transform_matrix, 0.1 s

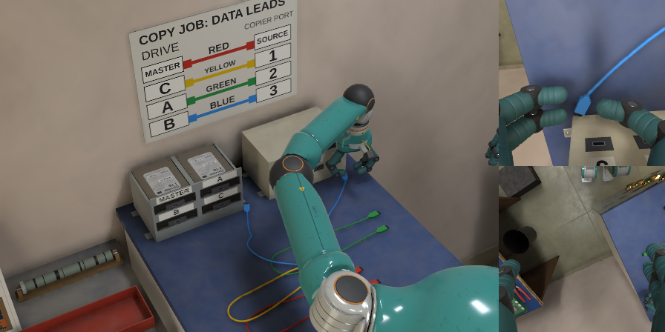R 334 -164 324, 0 0 -100, 0 100 0, 126, tips 0 -75 146, 12 74 147, -12 74 147. L 653 131 32, 6 3 -100, -31 95 1, 26, tips 0 22 130, 12 -21 131, -12 -21 131. Base. Camera -852 407 1290, 78 -1 -63, -4 -100 -4
right matrix: -1.000 0.002 0.001 0.334 0.002 1.000 0.002 -0.164 -0.001 0.002 -1.000 0.324; gripper: 0.126; thumb: 0.000 -0.075 0.146; index: 0.012 0.074 0.147; middle: -0.012 0.074 0.147
left matrix: -0.949 -0.311 0.057 0.653 -0.310 0.950 0.029 0.131 -0.063 0.010 -0.998 0.032; gripper: 0.026; thumb: 0.000 0.022 0.130; index: 0.012 -0.021 0.131; middle: -0.012 -0.021 0.131
base: 0.000 0.000 0.000

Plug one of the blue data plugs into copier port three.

right matrix: -1.000 0.002 0.000 0.334 0.002 1.000 0.002 -0.163 0.000 0.002 -1.000 0.324
left matrix: -0.945 -0.321 0.065 0.671 -0.319 0.947 0.033 0.136 -0.073 0.010 -0.997 0.029; gripper: 0.027; middle: -0.012 -0.022 0.131
